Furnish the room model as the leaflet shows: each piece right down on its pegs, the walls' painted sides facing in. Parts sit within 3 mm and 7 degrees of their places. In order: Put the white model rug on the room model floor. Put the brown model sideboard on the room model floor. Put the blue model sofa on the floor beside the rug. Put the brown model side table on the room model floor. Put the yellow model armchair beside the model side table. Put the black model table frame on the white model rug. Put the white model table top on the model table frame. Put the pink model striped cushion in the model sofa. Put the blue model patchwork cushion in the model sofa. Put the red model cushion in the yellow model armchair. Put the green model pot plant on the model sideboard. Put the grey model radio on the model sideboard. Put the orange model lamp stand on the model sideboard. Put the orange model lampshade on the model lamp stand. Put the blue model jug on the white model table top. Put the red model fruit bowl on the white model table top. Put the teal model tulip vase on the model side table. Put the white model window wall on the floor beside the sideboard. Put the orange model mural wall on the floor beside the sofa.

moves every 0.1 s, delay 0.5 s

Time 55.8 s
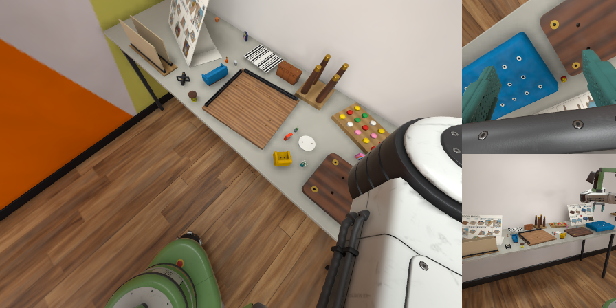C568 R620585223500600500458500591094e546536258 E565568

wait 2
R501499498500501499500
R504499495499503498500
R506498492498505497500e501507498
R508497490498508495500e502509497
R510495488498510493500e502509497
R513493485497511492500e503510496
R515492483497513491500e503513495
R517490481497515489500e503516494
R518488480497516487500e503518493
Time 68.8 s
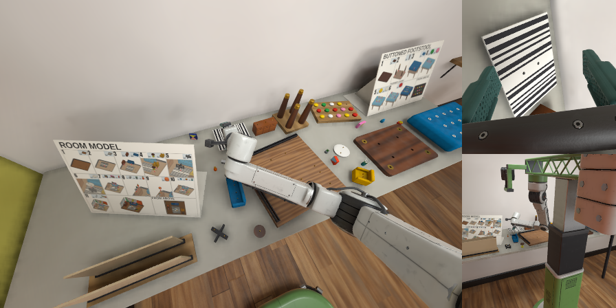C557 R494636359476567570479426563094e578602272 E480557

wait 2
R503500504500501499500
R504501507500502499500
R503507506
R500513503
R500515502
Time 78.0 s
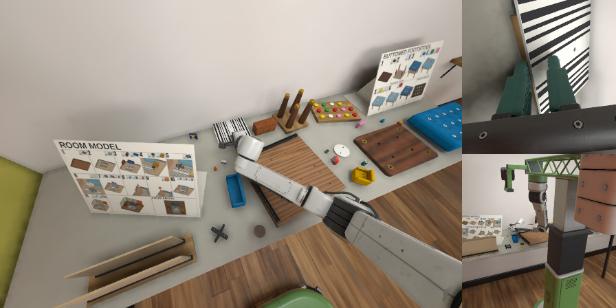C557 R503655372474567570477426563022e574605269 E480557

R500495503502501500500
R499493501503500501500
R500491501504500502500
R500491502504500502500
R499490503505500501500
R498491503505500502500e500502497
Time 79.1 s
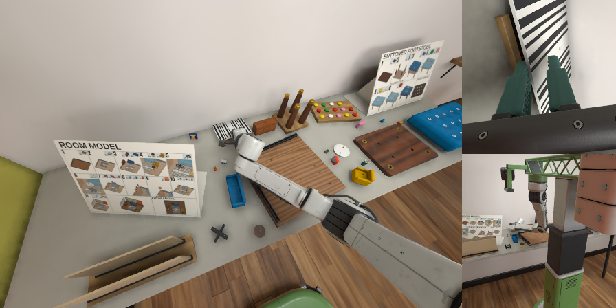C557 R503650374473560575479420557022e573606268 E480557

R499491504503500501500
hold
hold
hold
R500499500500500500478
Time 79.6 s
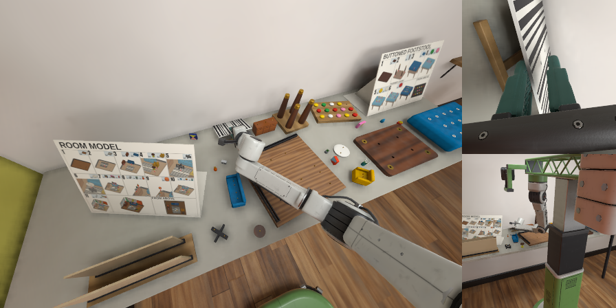C557 R502645377471554579482416550022e573606267 E480557

hold
hold
hold
hold
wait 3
R501493496
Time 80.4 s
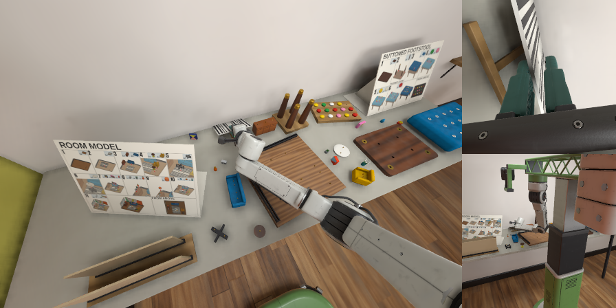C557 R501643378471552581483414549012e573606267 E480557

R503484492499499500500
R507476488497495499500e525493502
R511472485494489498500
R516473478492485496500
R520477472492483495500e555469509
R524480469492483495500e558462508
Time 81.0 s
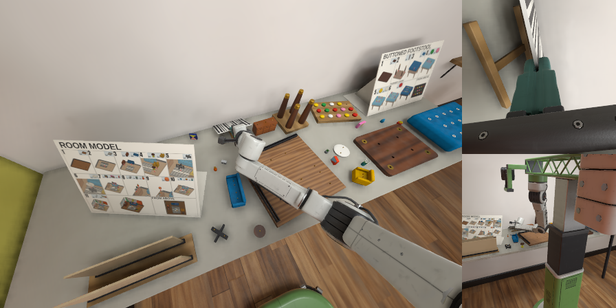C557 R502642377471552581483414549003e573607266 E480557

R527482469492482495500e557456508
R529484469493482494500e555450506
R532485470494482495500
R535486470495481495500
R537487470496481496500
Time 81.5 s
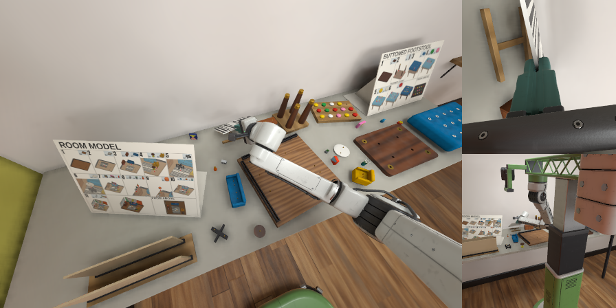C557 R508629367459561568468420552003e594598269 E480557

R540489471497481497500e540429496
R541491472498481498500
R540494475499482499500
R538497479500483501500e515442495
R536499482501485502500e513475483
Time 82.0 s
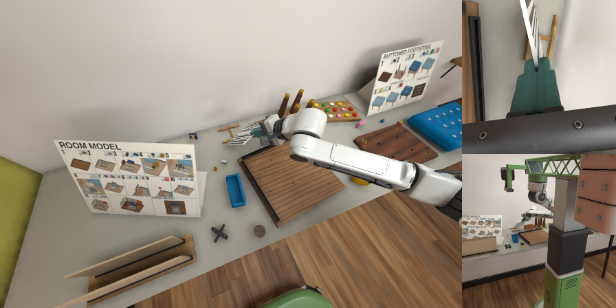C557 R524621351447572545445430546003e622572271 E480557

R534500483501485503500e513508471
R533501483501485505500e511524467
R533504483501484507500
R534507483501483509500
R532509484501483510500
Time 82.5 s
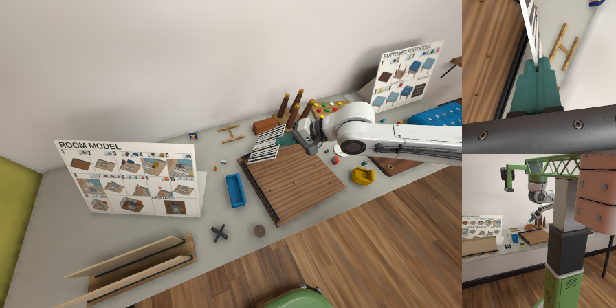C557 R545617337437574524431433527003e637537268 E480557

R530511485500484510500
R526514487499484511500
R523517488499484511500
R519519489498484510500
R516521491498484510500
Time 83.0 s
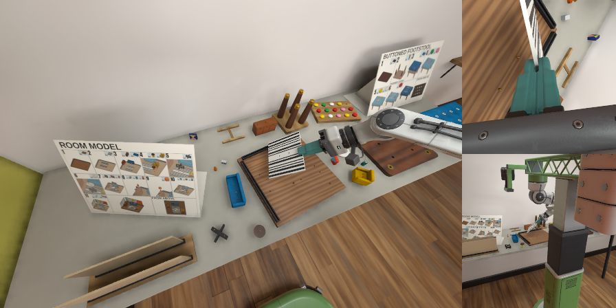C557 R563619327426567506434425506003e641548252 E480557

R512525493497483508500
R508526495497483506500
R504523497498488503500e478510530
R501517498499494501500e486506518
R501510499500498500500
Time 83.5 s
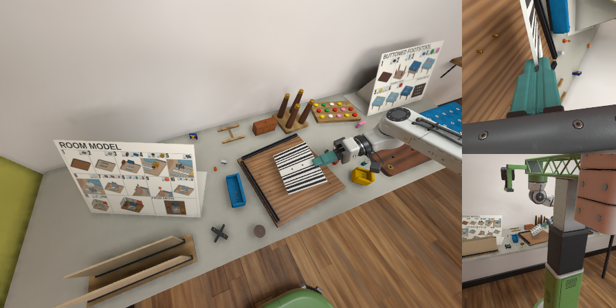C557 R576627320416550481451414489003e636563253 E480557

R500505500
hold
hold
R500500500
hold
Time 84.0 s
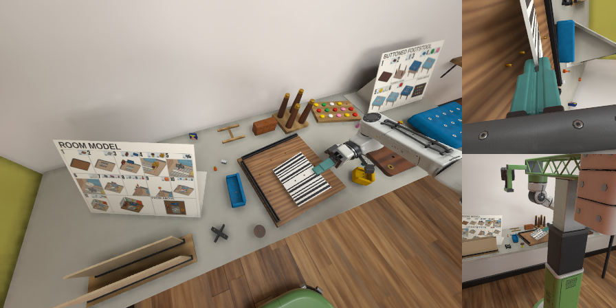C557 R580638318418541460463409482003e625570268 E480557

hold
R501500502
R502501503500499501500
R502502502
R501502500
R500502500
R500502500
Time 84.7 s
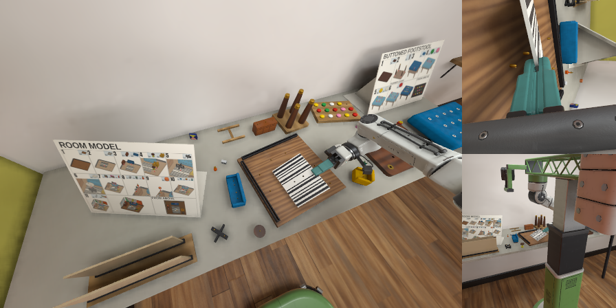C557 R580640318418541460463409482003e624571268 E480557

R500502500
R500502500500500500540
R500501500500500500540
R500501499500500500540
R500500499500500500540
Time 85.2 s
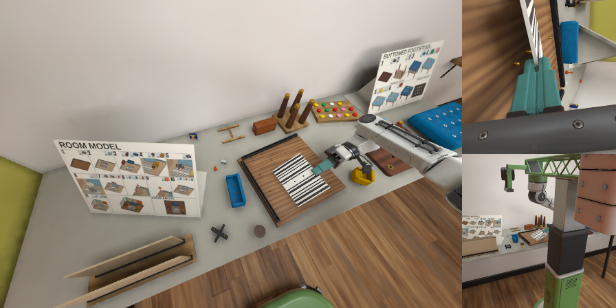C557 R581641318418540459464408482003e622571270 E480557

R500500500500500500540
hold
hold
hold
hold
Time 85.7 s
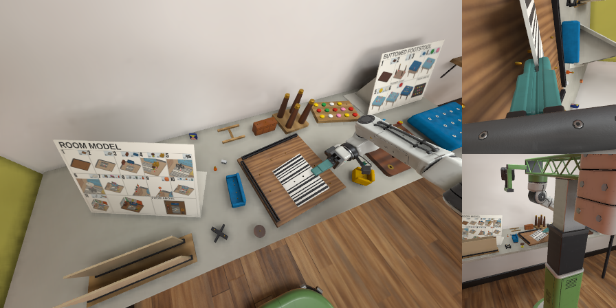C557 R581642318418540459464408482007e621572271 E480557

hold
hold
hold
hold
hold
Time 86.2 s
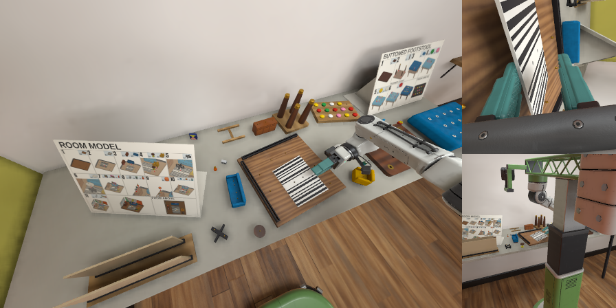C557 R581642319418540459464408482043e621572271 E480557

hold
R499499499500500500507
hold
hold
R500500500
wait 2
R499500500500500500508
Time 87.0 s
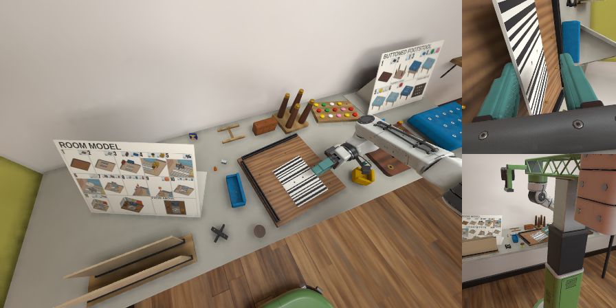C557 R581642318418540459464408482047e621572271 E480557

hold
R499500500500500500508
hold
R499499499500500500508
hold
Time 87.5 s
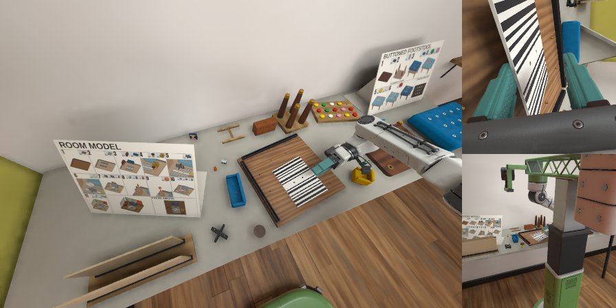C557 R580642318418540459464408482054e621572271 E480557

R499500499500500500508
hold
R499500499500500500508
hold
R499501500
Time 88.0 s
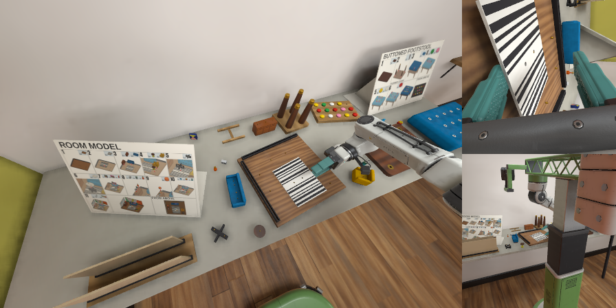C557 R580642318418540459464408482078e622572270 E480557

hold
hold
R502501501
R505500502
R508499504
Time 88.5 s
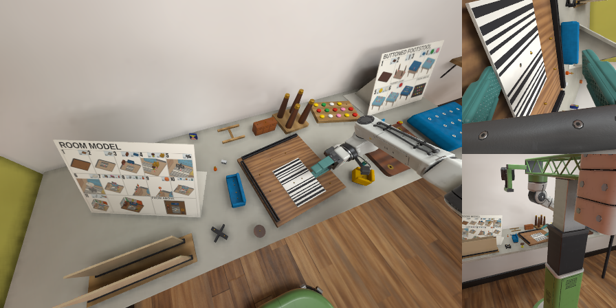C557 R580641318418540459464408482093e622572270 E480557

R510498504
R508496504
R506494503
R505491502
R504487501e507491499
R503484501
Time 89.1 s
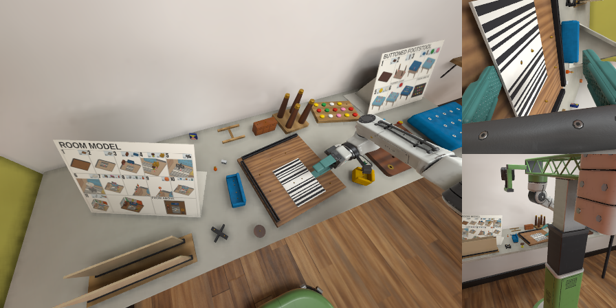C557 R582641319418540459464408482094e621572271 E480557

R502484501
R502490501
hold
R500499500
hold
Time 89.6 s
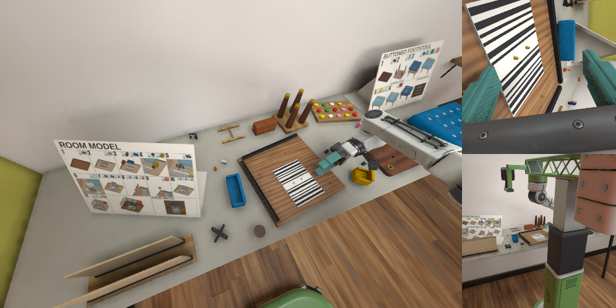C557 R585636320418540459464408482094e622569272 E480557

R499499501500500500463
R496499506501497497500
R493498512502493495500
R489496517503489492500
R487495521504487490500
R485495523505486489500e479482535
R485496524506485490500
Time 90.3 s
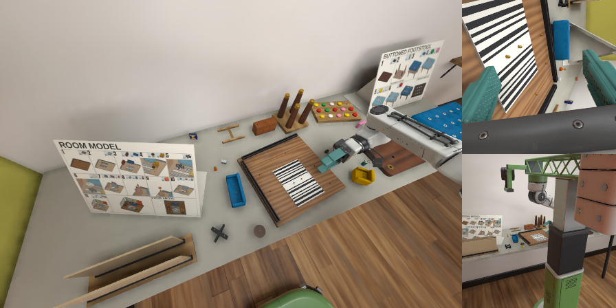C557 R585633321418540459464408482094e624567271 E480557

R485495524506485490500
R485495523507486491500
R486495522507486491500
R486495522507485491500
R485496522508485492500
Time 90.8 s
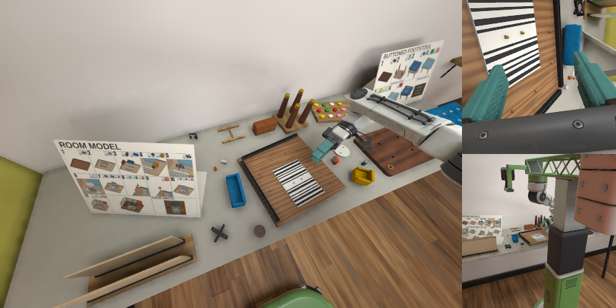C557 R579631330435554447456416469071e616561285 E480557

R486495522509485493500e475486519
R486495522509485493500
R485495522509485493500
R486496521509485493500
R487496522510486494500
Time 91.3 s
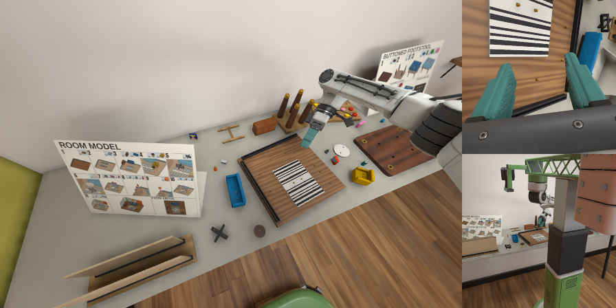C557 R571629343461570440454429446057e602554299 E480557

R486496522510486495500
R486496521510485495500
R486495521510485496500e483490509
R487496522510485497500
R487496522511485497500
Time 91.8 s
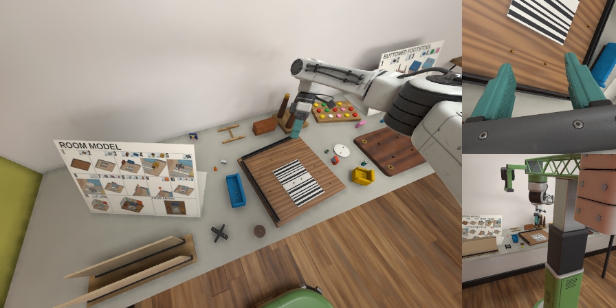C557 R564626354487583445465445424057e588548307 E480557

R486496522511485497500
R486496522511485498500
R487496522511485499500
R488496521511485499500
R487496522511485499500e495493502
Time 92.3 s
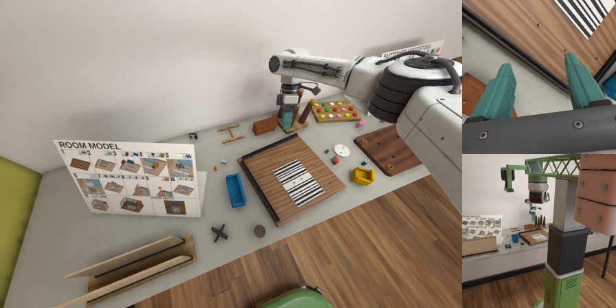C557 R556624366507592461484462409057e579543312 E480557

R487496522511485500500e496493503
R488496521510485501500
R489498518509487501500
R491498515507490501500
R495498508504494501500
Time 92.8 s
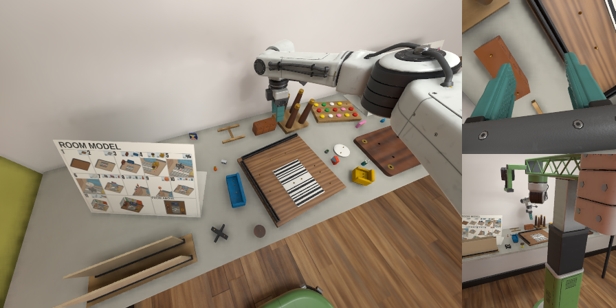C557 R549622378519597484510482402057e575541313 E480557

hold
hold
R501500500
hold
R500504500e500504500
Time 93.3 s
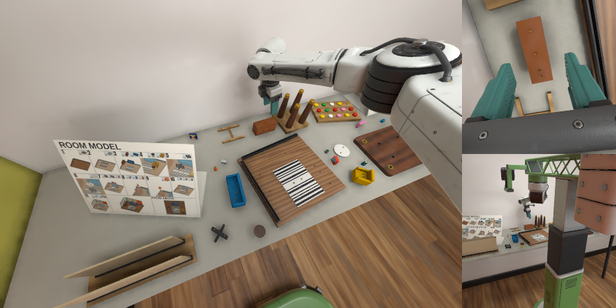C557 R543621388519598505534498406057e573539314 E480557

R500512499e501511500
R500520499e501519500
R501524500e500524500
R500528500e499527500
R500528500e499527500
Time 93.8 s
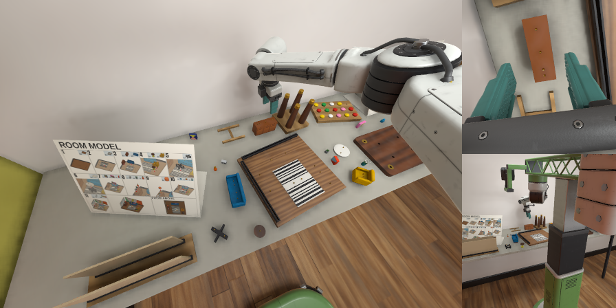C557 R543621389518598507536500407057e574539313 E480557

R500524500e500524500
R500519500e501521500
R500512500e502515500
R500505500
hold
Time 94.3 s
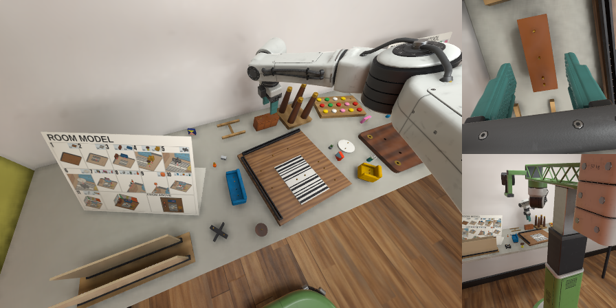C557 R543621389518598507536500407057e573539314 E480557

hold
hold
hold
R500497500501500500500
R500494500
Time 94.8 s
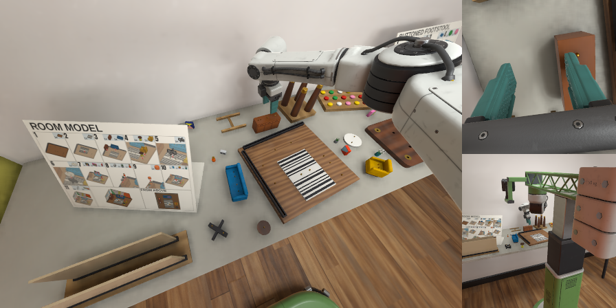C557 R543620389518598507536500407057e574539314 E480557

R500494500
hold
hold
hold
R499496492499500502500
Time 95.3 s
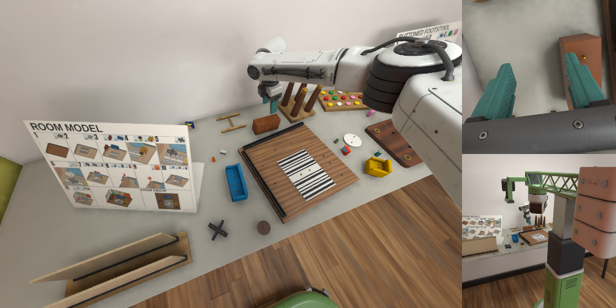C557 R543620389518598507536500407057e574539314 E480557

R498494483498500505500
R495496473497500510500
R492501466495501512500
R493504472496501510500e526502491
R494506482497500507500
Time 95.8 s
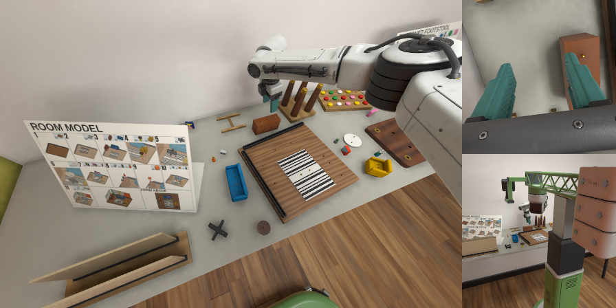C557 R543619389518598507536500407057e575538314 E480557

R496505491
R498502496
hold
R500500499
hold
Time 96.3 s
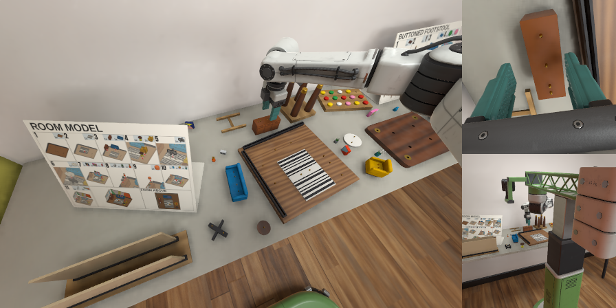C557 R540618375502600502535501406057e589537309 E480557

hold
R501506500500501501500
R501512501
R501518501
R500520500
R500518499
R500512500500500500500
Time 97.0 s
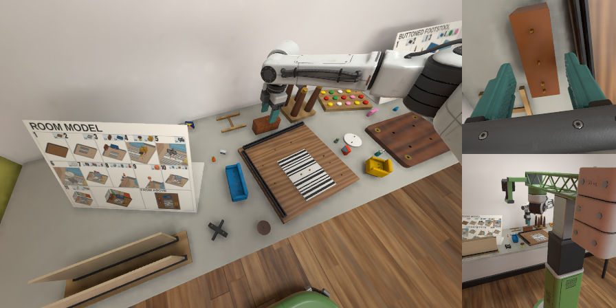C557 R539619374500600501535500406057e591538309 E480557

R500506500
hold
hold
R500499500500500500476
hold
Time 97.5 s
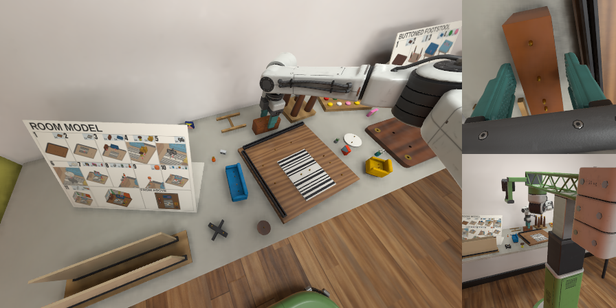C557 R539628374500600500534500406057e590544308 E480557

hold
hold
hold
hold
hold
hold
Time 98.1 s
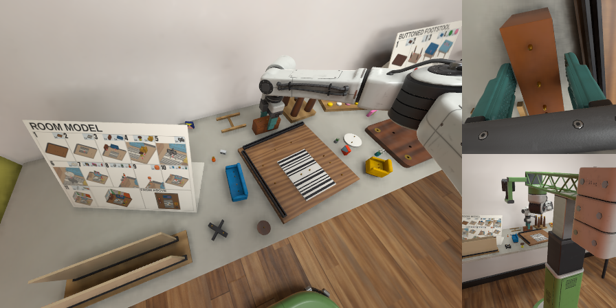C557 R539629374500600500534500406053e589545308 E480557

R497493498500498500490
R492487495500495500500e501490501
R481482488500490500500e500486502
R470481481500485500500e498486503
R464481477500481500500e495488504
R464481477500481500500e492488505
R464484477500481500500
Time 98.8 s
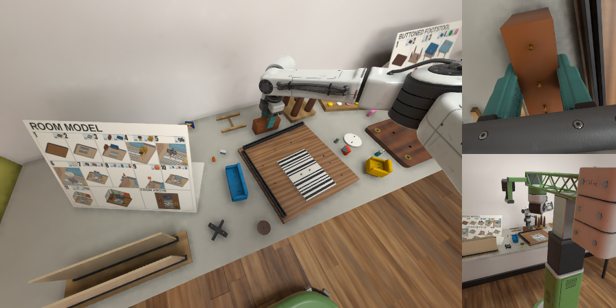C557 R539628373500600500535500406040e589544308 E480557

R465487478499482500500
R472491483499487500500
R481494490500492500500
R491496495500495500500
R497498498500498500500
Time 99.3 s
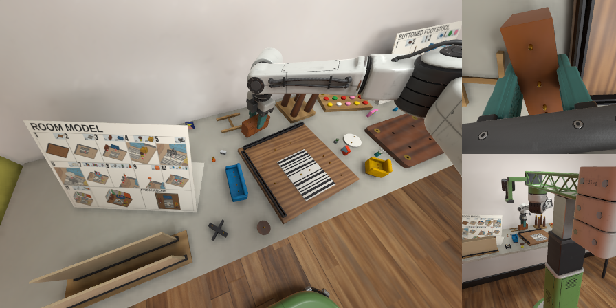C557 R524619364500600500559501420040e587538310 E480557

R500499500
hold
hold
B499497500
B496491500
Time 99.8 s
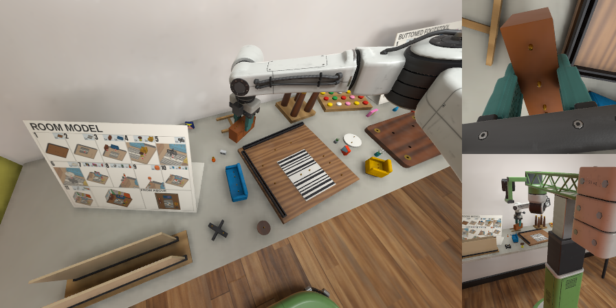C557 R511615356500600500576500434040e582536312 E480557

B493484500
B491477500
B489472500
B487467500
B485462500
B483458500
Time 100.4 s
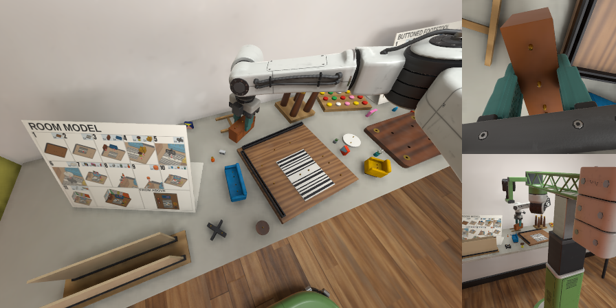C557 R511615356500600500576500434040e582536312 E480557

B482455500
B481453500
B481451500
B480450500
B480450500
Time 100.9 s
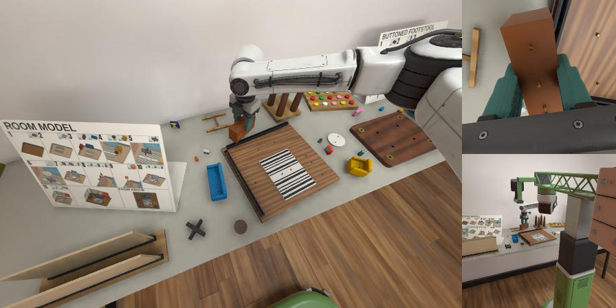C557 R511615356500600500576500434040e582536312 E480557

B481452500
B482454500
B483457500
B484460500
B486465500
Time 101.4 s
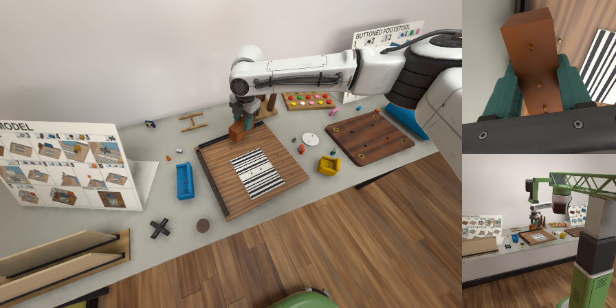C557 R511615356500600500576500434040e582536312 E480557

B488470500
B490476500
B493482500
B495488500
hold
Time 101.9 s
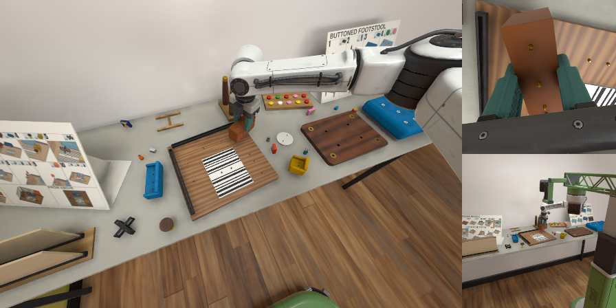C557 R511615356500600500576500434040e582536312 E480557

hold
hold
hold
R494498496500497500500
R486498491500493500500
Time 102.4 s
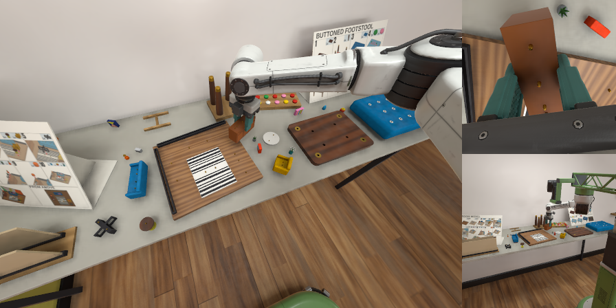C557 R511615356500600500576500434040e582536312 E480557

R477497484500488500500
R471497480500485500500
R467498478500483500500e480498505
R465499478500482500500e477497505
R465499478500482500500e477498504
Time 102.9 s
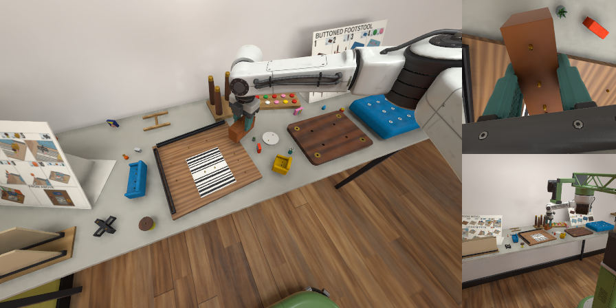C557 R510615356500600500577500436040e582536312 E480557

R465499478500482500500e474499504
R465500478500482500500
R465500478500482500500
R466501478500482501500
R465501478500482501500
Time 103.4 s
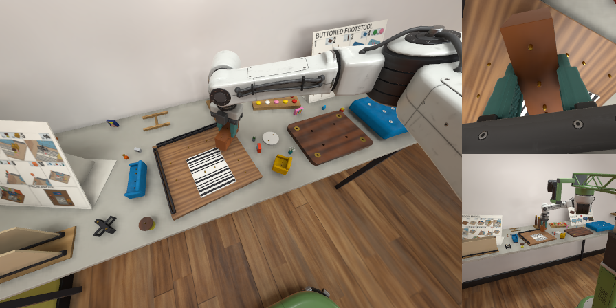C557 R495614346500600500591500459040e572535314 E480557

R465502479500482500500e467499500
R465503479500482500500
R465504480500482500500
R466505480500482500500
R466507481500483500500
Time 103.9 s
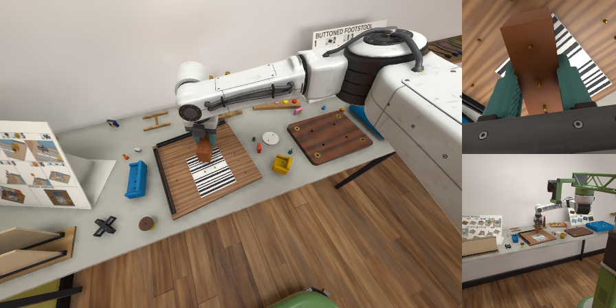C557 R476615334500600500600500492040e558536316 E480557

R469507483500484500500e469502493
R476505487500487501500
R485503492500492501500
R493502496500496500500
R497500498
